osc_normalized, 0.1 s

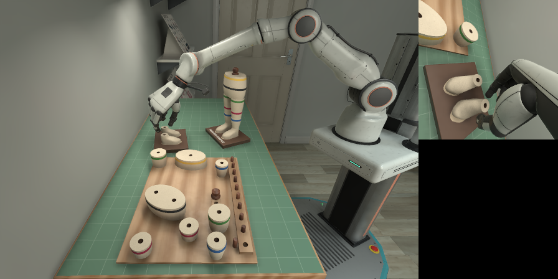R 755 -395 70, 6 -35 -94, 93 37 -8, 25, tips 21 34 176, 22 100 178, 8 62 105, -14 57 93, -30 55 85. Base. Camera 910 464 492, -34 -79 -50, -92 39 1

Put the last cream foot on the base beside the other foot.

[-0.002, -0.002, -0.023, 0.000, 0.000, 0.000, 0.63, 0.000, 0.000, 0.000, 0.000, 0.000, 0.000, 0.000, 0.000, 0.000, 0.000, 0.000, 0.000, 0.000, 0.000, 0.000, 0.000, 0.000, 0.000]
